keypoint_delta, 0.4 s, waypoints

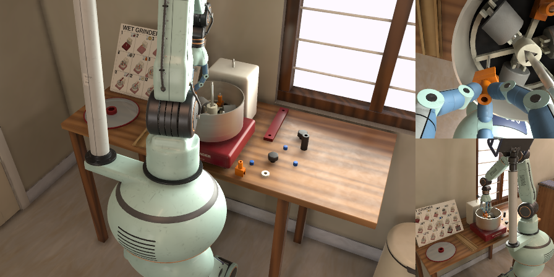R -66 728 1243, -10 99 -9, 74 2 -67, 9, tips 0 -12 146, 10 6 146, -11 7 145. Base. Camera 979, -1 61 79, 100 2 0

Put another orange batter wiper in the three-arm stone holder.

R497522497513500505498500516t500509495i488493492m512492493 B500500500
